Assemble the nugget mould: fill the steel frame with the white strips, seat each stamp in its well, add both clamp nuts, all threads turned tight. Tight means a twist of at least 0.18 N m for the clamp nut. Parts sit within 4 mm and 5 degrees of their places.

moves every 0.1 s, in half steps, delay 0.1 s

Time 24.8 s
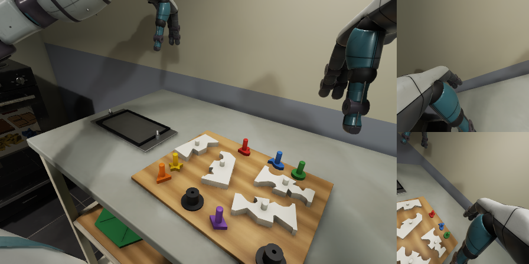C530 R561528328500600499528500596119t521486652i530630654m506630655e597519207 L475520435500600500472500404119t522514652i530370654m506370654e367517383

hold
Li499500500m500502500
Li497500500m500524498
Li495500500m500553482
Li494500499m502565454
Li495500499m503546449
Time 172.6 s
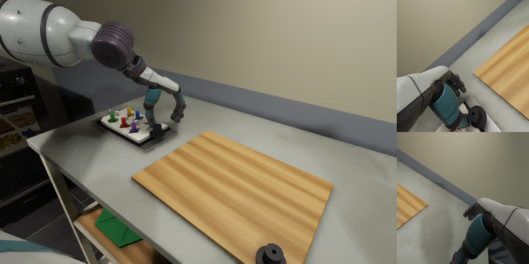C530 R598528272500600500559500581119t521486652i530630654m506630655e585567187 L479571396500600500422500438056t516482653i534406654m509406654e344505376

L531498473t508493500
L512500461t509498501
L496502459t507502501
L477502468t503504501
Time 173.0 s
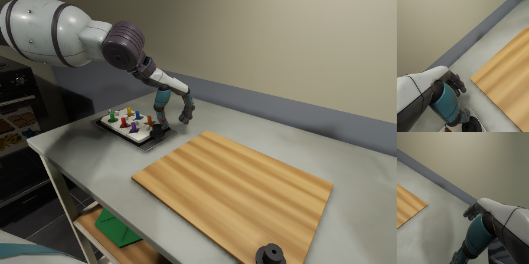C530 R598528272500600500559500580119t521486652i530630654m506630655e585566187 L484571390500600500421500438045t524472653i534406654m509406654e348504377

L466502478t500506501e467498491
L462500494t497505500e463498488
L465500511t495506500e467500489
L473506525t492505500e475510493
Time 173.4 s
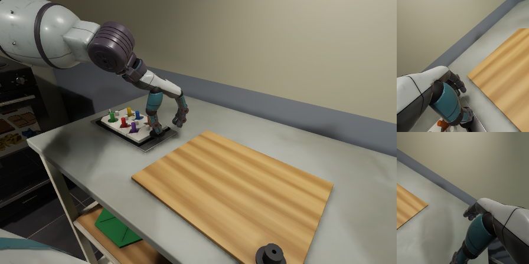C530 R598528272500600500559500581119t521486652i530630654m506630655e585566187 L478571387500600500422500438050t529476653i534406654m509406654e341504375

L488500539t491503500e484504496
L504502541t491499500e508504503
L521500534t494494499e519502508
L536500520t498493499e535500512
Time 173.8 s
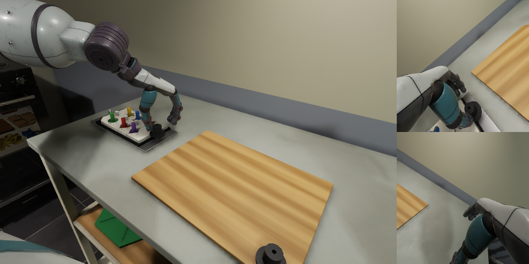C530 R598528272500600500559500581119t521486652i530630654m506630655e584566187 L475571393500600500422500438057t518484653i534406654m509406654e341505375

L539498508t501494499e539492510
L535504488t505494500
L526498477t505498501
L512500463t508500501
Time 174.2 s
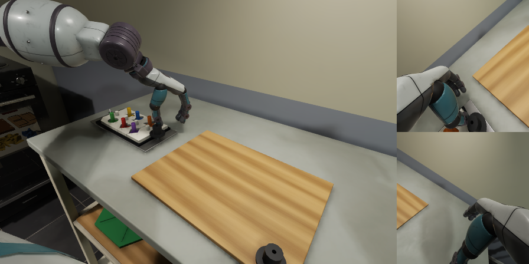C530 R598528272500600500559500580119t521486652i530630654m506630655e585566187 L483571394500600500422500438048t514475652i534406654m509406654e347504377

L496500459t508503501
L479502466t507507501
L466504476t503509501
L458502494t499510501
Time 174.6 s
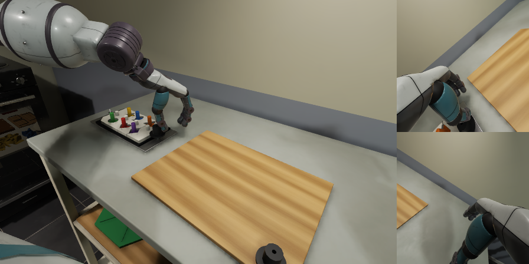C530 R598528272500600500559500580119t521486652i530630654m506630655e585566187 L482571387500600500422500438045t526472653i534406654m509406654e345504376

L461502510t496509501e465502488
L473502525t495505500e473500491
L488502535t494501500e488502497
L506502537t495498500e504502502
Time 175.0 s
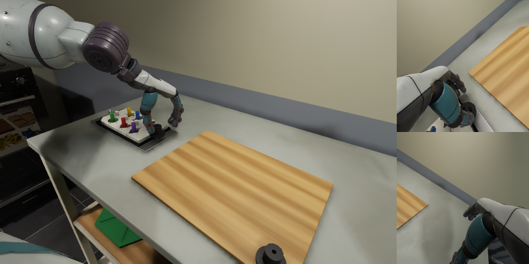C530 R598528272500600500559500581119t521486652i530630654m506630655e585566187 L475571389500600500422500438058t524484654i534406654m509406654e339505374

L521500534t496495500
L536502526t499492500
L545500515t502490500
L543500492t504490500
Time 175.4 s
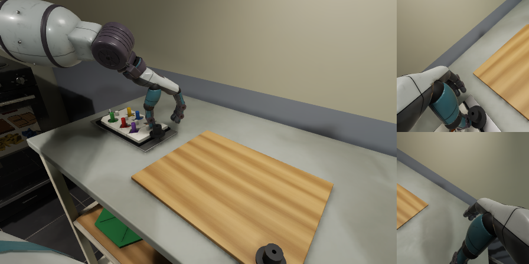C530 R598528272500600500559500581119t521486652i530630654m506630655e585566187 L479571396500600500422500438057t516484653i534406654m509406654e345505376

L533500471t506493499
L515500455t506498500e514488501
L495498453t504500500
L474498461t501503500
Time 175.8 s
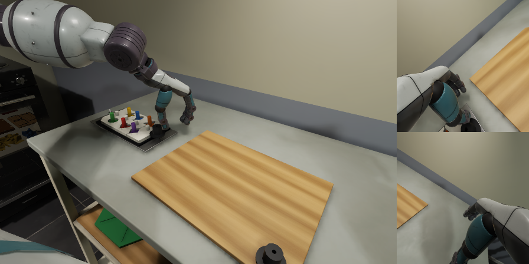C530 R598528272500600500559500580119t521486652i530630654m506630655e585566187 L485571390500600500422500438048t522475653i534406654m509406654e349503377

L460500474t499504500
L451502491
L451502503t497503500e451504485
L467500507t497502500e467500489
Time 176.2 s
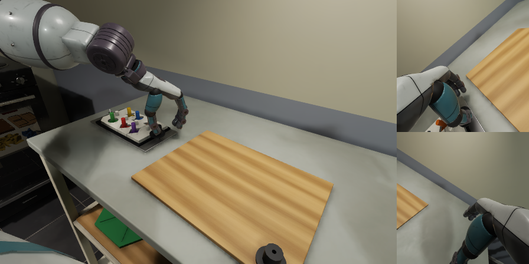C530 R598528272500600500559500581119t521486652i530630654m506630655e584566186 L477571386500600500422500438051t523478653i534406654m509406654e339505374

L487500505e484496494
L500502500t500500501
Lt501500500
hold
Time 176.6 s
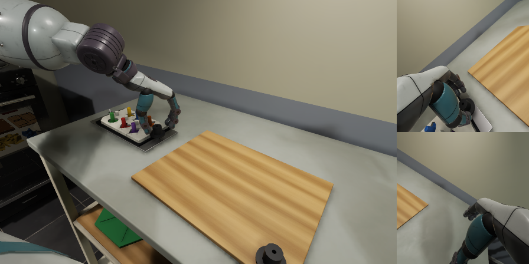C530 R598528272500600500559500580119t521486652i530630654m506630655e585566187 L474571386500600500422500438052t521479653i534406654m509406654e338504374

hold
L496500498t500496500i500503500m500503500
L494502495t500495500i500504500m500504500
L492502495i500504500m500504500
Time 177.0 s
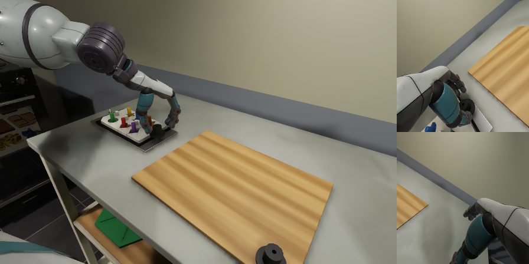C530 R598528272500600500559500581119t521486652i530630654m506630655e585566187 L473571386500600500422500438049t522477653i534408654m509407654e337504374

L492502495t500496500i500504500m500504500
L494502495t500497500i500504500m500504500
L496504496t500497500i500504500m500504500
L498504498t500496500i500504500m500504500
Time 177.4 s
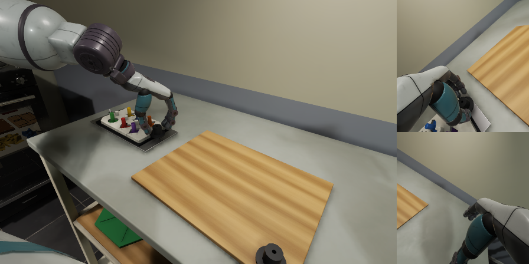C530 R598528272500600500559500581119t521486652i530630654m506630655e585566187 L472572385500600500422500438039t522472653i534413654m509413654e336505373

L498504500i500504500m500504500
L500504500t500496500i500504500m500504500
L500504500t499496500i500504500m500504500
L500504500t499496500i500504500m500504500
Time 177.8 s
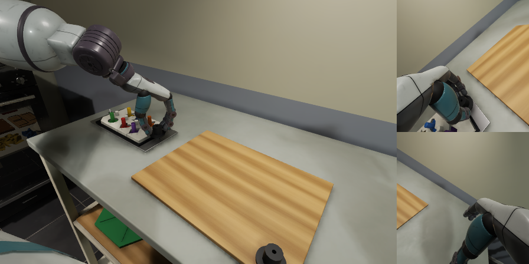C530 R598528272500600500559500580119t521486652i530630654m506630655e585566187 L472573385500600500422500438029t522468653i534418654m509418654e336505373

L500504500t500496500i500504500m500504500
L500506498t500496500i500504500m500504500
L500506498t500496500i500504500m500504500
L500506500t500501500i500504500m500499500
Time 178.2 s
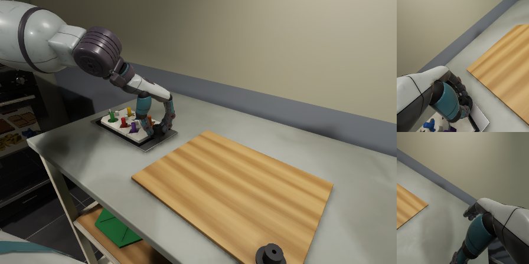C530 R598528272500600500559500580119t521486652i530630654m506630655e585566187 L472573385500600500422500438021t521464653i534423654m509422654e336505373

L498508500500504500500t500501500i500504500
L498510500500516500500i500502500
L498510500500532502500t501490498i499503499m500504499
L498510500498546502500t502482495i499507497m500509497e486512497
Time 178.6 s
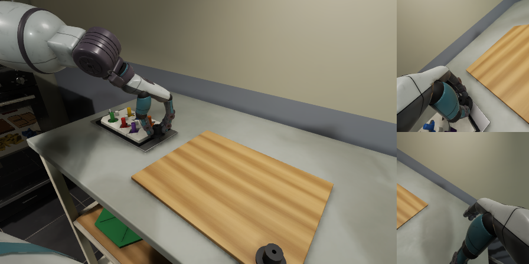C530 R598528272500600500559500580119t521486652i530630654m506630655e585566187 L472573385501600501417501444021t521464653i534424655m509421654e335507373

L498510500498554502500t502477493i498510496m500511496e484512496
Re500498500 L498508502498550500500
L500508502498542502500e496520504
L500508502500538502500e504522504
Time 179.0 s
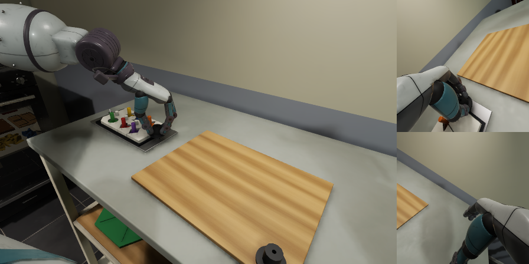C530 R598527272500600500559500580119t521486652i530630654m506630655e585566187 L472573385501600500403501475016t522461653i533426654m509423654e333509373

L500508502500538502500
L500508502500536502500
L500508502498536502500
L500508502498536500500
